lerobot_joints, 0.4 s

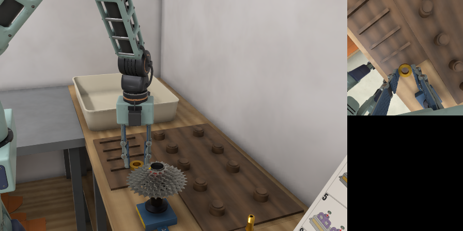R joints 33 38 45 128 -52 34 -19, 401 37 71, 1 -1 -100, 94 -34 1, 40. Torso joints 436. Base. Camera 171 -753 574, 36 84 -41, 93 -38 3
{"j1.pos": 33.1, "j2.pos": 37.8, "j3.pos": 45.0, "j4.pos": 128.4, "j5.pos": -51.9, "j6.pos": 33.9, "j7.pos": -18.7, "grip.pos": 29, "t1.pos": 435.8, "forward.pos": 0.0, "left.pos": 0.0, "turn_left.pos": 0.0}

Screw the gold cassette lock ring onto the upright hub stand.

{"j1.pos": 54.2, "j2.pos": 32.8, "j3.pos": 64.0, "j4.pos": 127.6, "j5.pos": -43.6, "j6.pos": 45.4, "j7.pos": -54.5, "grip.pos": 22, "t1.pos": 435.6, "forward.pos": -0.1, "left.pos": -0.1, "turn_left.pos": 0.0}
